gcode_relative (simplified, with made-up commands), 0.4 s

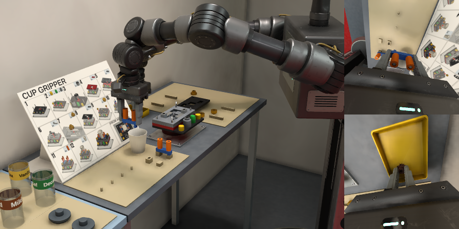R 692 -183 22, -1 0 -100, 88 -47 0, 16. L 661 219 150, 0 0 -100, 88 -47 0, 55. Base. Camera 455 1579 728, 5 -92 -38, -100 -5 0

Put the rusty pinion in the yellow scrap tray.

T1 G91 G1 X0.6 Y0.2 Z-0.5 A0.0 B0.0 C0.0 S31.0
T2 G91 G1 X0.0 Y0.0 Z0.0 A0.0 B0.0 C0.0 S48.6
